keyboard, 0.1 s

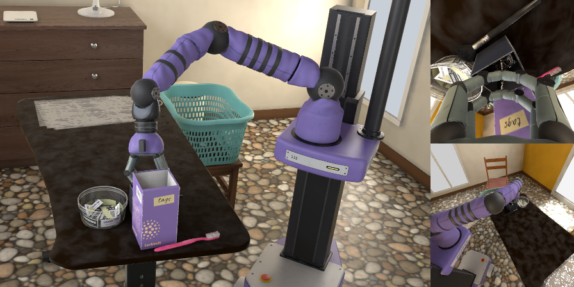R -122 735 1224, 8 95 -30, 99 -12 -11, 0, tips 19 -6 131, 18 6 131, -18 6 131, -18 -6 131. Camera 824, 4 43 90, 100 -8 0

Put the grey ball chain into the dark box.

> thumb 0 -5 1 index 0 7 2 middle 0 7 2 ring 0 -7 2
